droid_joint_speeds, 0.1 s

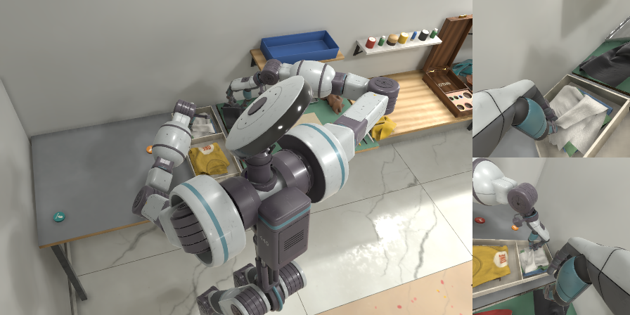R joints 80 79 -77 112 79 -42 2, 626 -387 218, 1 0 -100, 85 53 1, 25, tips 21 35 153, 30 80 154, 6 81 154. L joints 56 2 -50 77 18 -65 19, 752 -205 59, 3 -2 -100, -85 52 -3, 0, tips 21 -47 154, 30 -64 155, 6 -60 153. Torso joints 524. Base. Camera -381 511 1531, 45 -42 -78, -58 -81 10

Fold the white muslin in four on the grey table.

[-0.01, -0.01, -0.01, -0.01, 0.00, 0.01, 0.00, 0.79, 0.000, 0.000, 0.000, 0.000, 0.000, 0.000, 0.000, 0.000, 0.000, 0.05, 0.06, -0.06, 0.11, 0.07, -0.09, 0.08, 1.00, 0.000, 0.000, 0.000, 0.000, 0.000, 0.000, 0.000, 0.000, 0.000, 0.004, 0.000, 0.000, 0.00]
